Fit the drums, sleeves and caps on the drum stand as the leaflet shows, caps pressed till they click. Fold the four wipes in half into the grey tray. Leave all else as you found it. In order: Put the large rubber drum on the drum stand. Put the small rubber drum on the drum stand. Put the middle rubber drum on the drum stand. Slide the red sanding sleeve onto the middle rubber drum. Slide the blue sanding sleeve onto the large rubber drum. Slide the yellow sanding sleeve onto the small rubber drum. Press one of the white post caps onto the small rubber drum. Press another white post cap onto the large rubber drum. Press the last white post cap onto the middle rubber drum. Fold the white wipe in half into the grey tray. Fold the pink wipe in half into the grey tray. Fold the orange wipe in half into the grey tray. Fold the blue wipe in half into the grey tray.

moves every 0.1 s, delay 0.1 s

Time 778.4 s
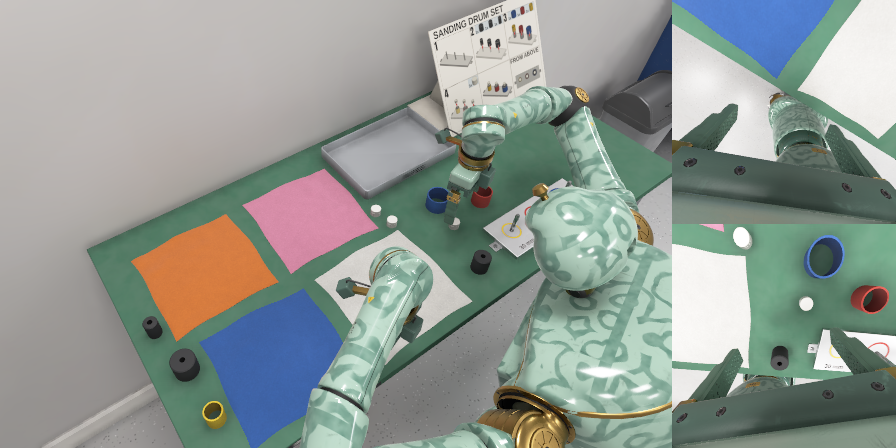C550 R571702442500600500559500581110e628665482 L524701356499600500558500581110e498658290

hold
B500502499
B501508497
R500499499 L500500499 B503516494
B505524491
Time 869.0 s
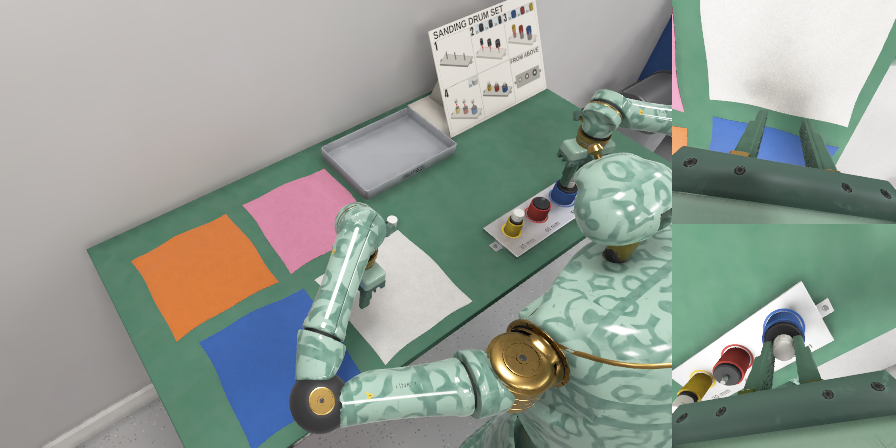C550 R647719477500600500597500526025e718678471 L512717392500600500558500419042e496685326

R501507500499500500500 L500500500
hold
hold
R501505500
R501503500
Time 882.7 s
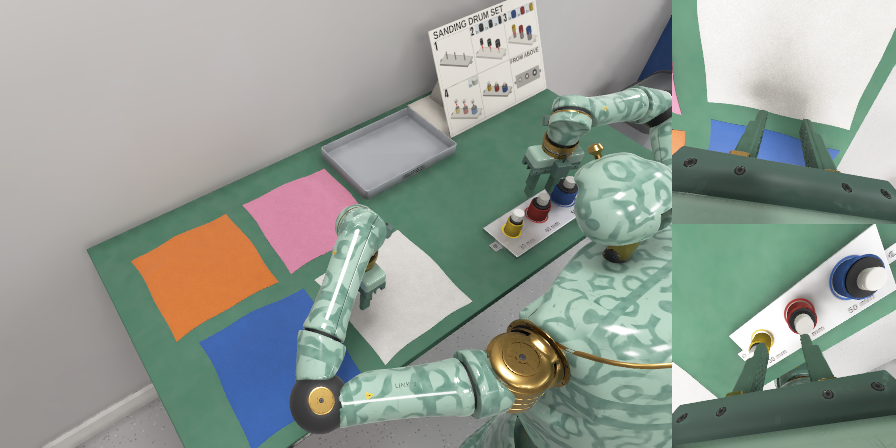C550 R616708457500600500599500514041e680668484 L512719393500600500558500418042e496686326

R469502484500518500500 L501502500
R468502485500518501500 L501502500
R468501485500518501500 L501502500
R469501485500518501500e462506497 L501502500
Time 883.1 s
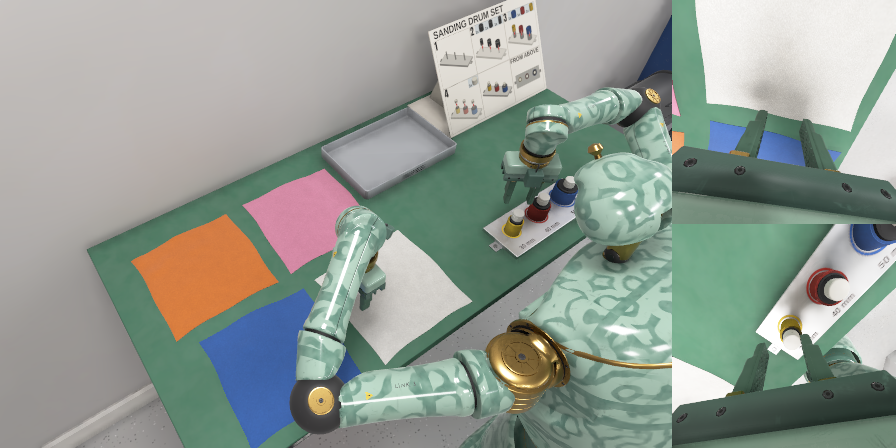C550 R604709452501600500600499490041e667668484 L512720393500600500558500418042e496686326

R469502484500518501500 L500502500
R469502485500518501500 L500502500
R469502485500518501500 L501502500
R470503484500518501500 L501502500
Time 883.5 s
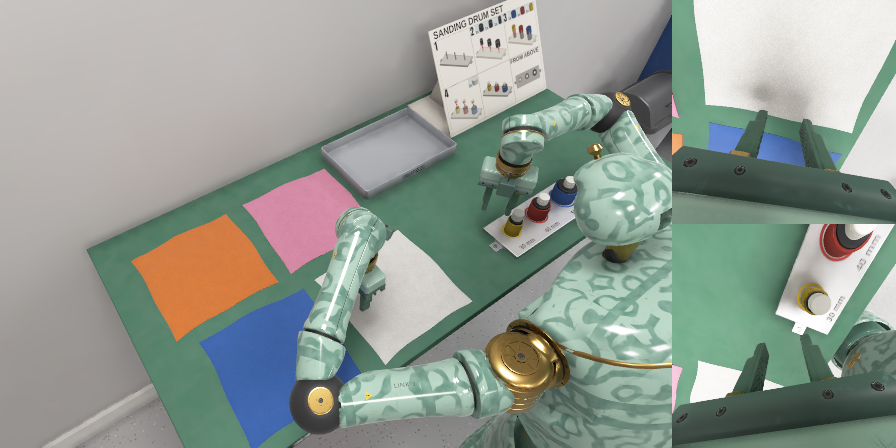C550 R589710444500600500592500461041e648670481 L512721393500600500558500419042e495687326

R469505483500518501500 L501502500
R465509481500517500500 L501502500
R462512478500516500500
R461516476500515501500 L500502500
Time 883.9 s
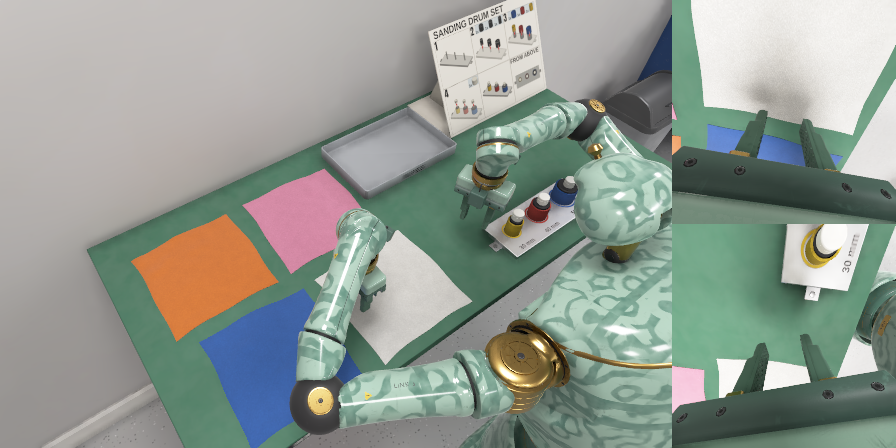C550 R575713437501600500579499439041e632672474 L512722393500600500558500419042e495687326

R461518476500514501500e463517478 L500502500
R462519476500514501500 L501503500
R465519477500513501500 L501504500
R474520483500510501500 L501510499
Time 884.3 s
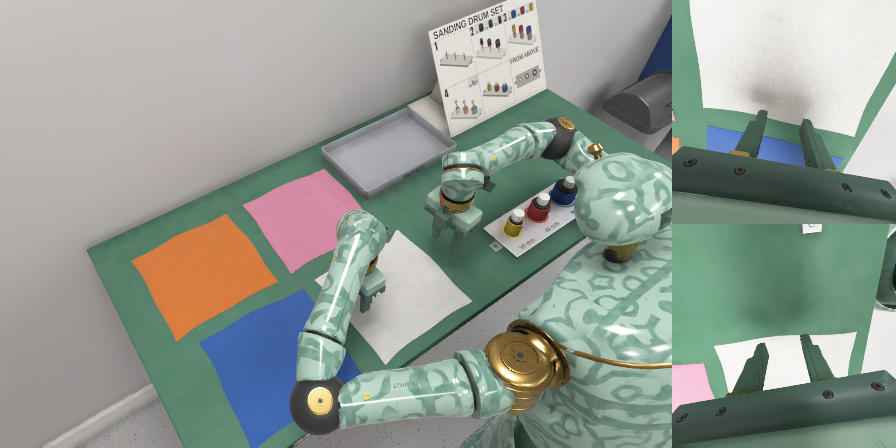C550 R559721427501600500564499423041e617678464 L512723394500600500558500419042e495688326

R484522490500506501500 L501516500
R493523496 L501519500
R498521499 L501518500
R500515500500500501500 L501513499
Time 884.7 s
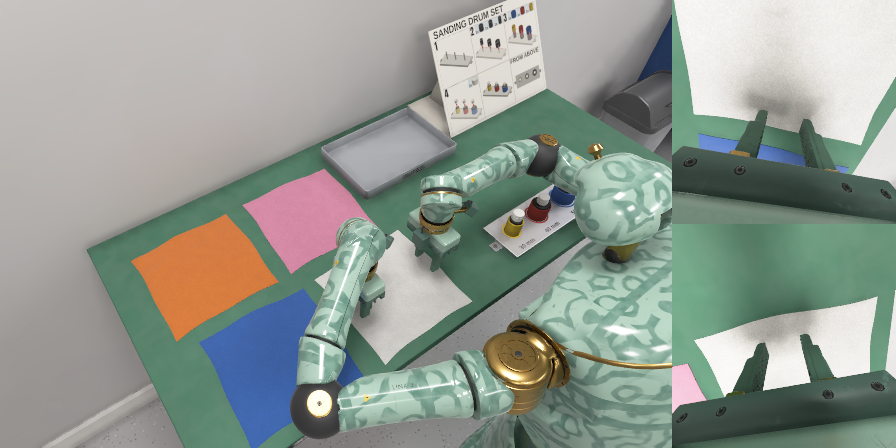C550 R553730423501600500558499418041e613684461 L512730394500600500558500419042e496692325

R500509500 L500508499
R501506500 L500505500
R501505500 L500504500
hold
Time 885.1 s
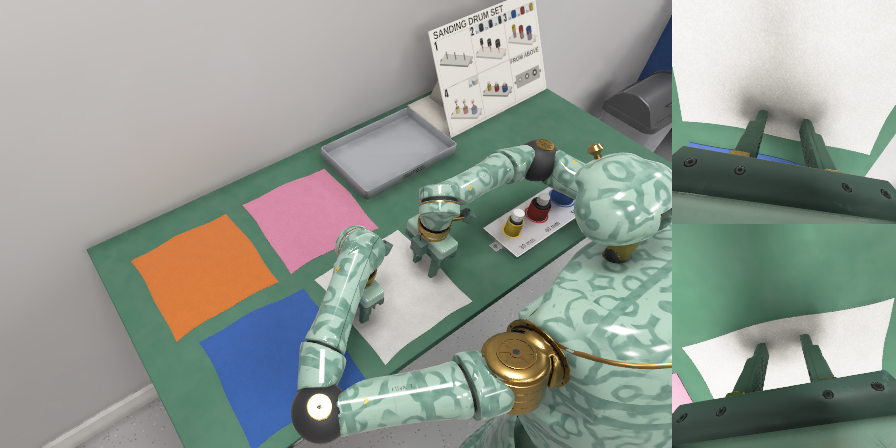C550 R553734423500600500558500418041e614686461 L512734394500600500558500419042e496693325

hold
R500501500500500500494 L501501500500500499493
hold
hold
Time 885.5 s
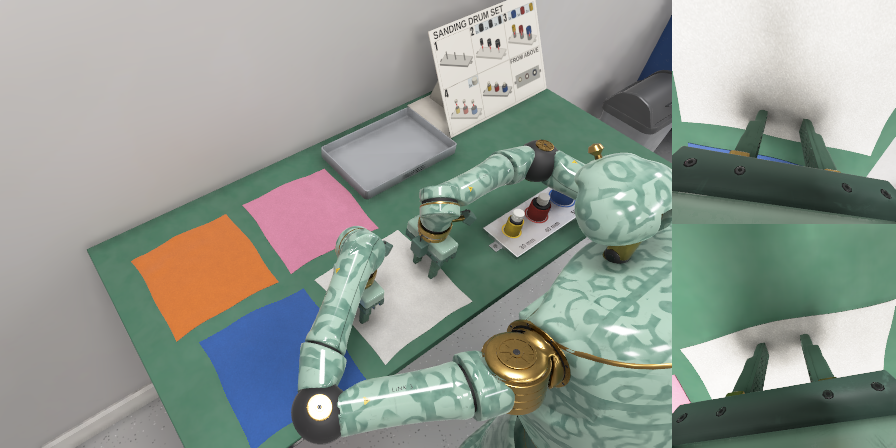C550 R553735423500600500558500418036e614686461 L512734394500600500558500419035e496693325

hold
R500501500500500500493 L501501499500500500494
hold
hold
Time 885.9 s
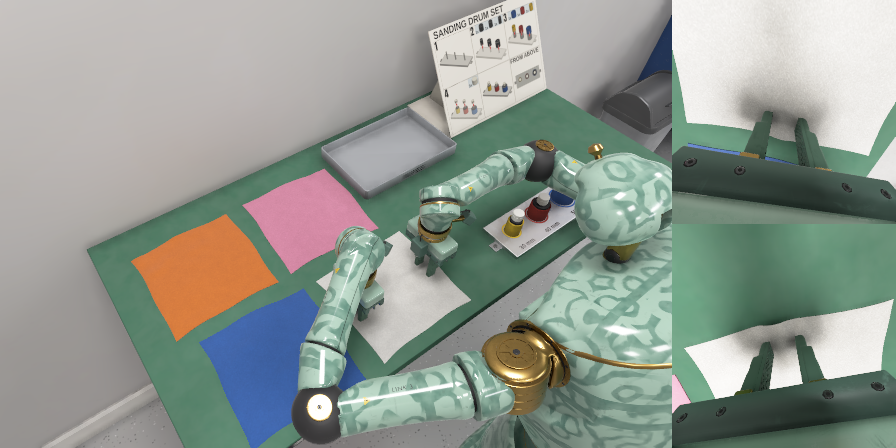C550 R553735423500600500558500418029e614686461 L513734394500600501558501419029e496693324

R501501499500500500494 L500501500499500500494
hold
L500501500500500500497
L500501499500500500490
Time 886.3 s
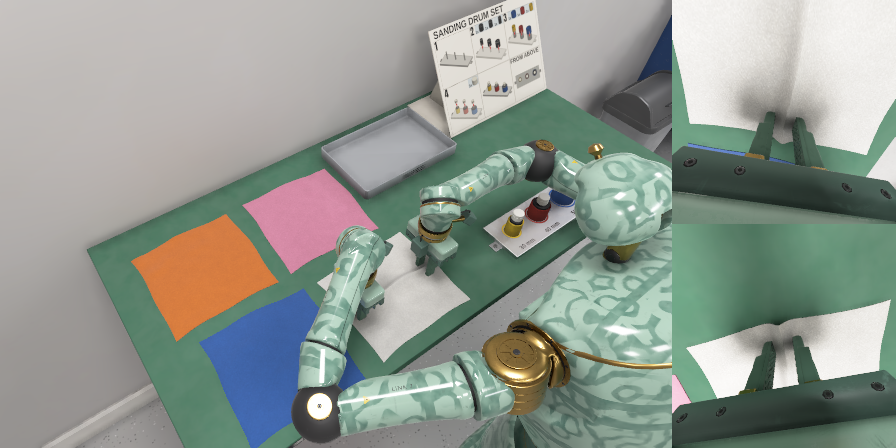C550 R553735423500600500558500418023e614686461 L512734394499600500558500419021e496693325

L501501499
R500501500500500500494 L501501499500500499503
hold
hold
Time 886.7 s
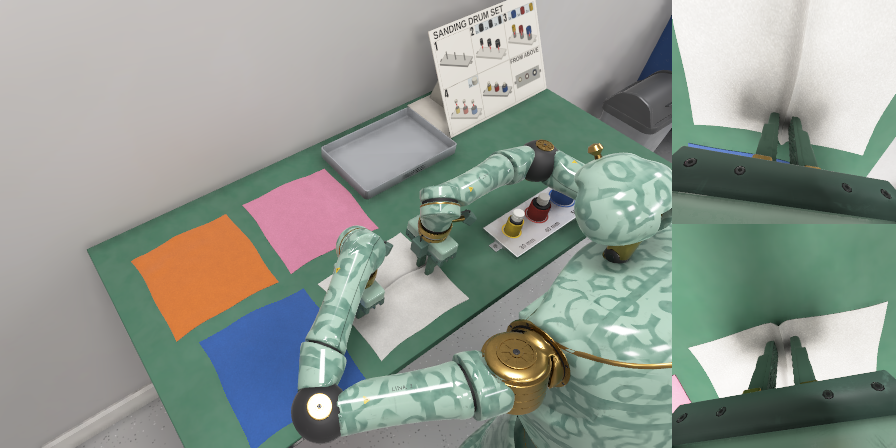C550 R553735423500600500557500418018e614686461 L513734394500600500558500419016e496693325

hold
R500501500500500500493 L500501500500500500494
hold
hold
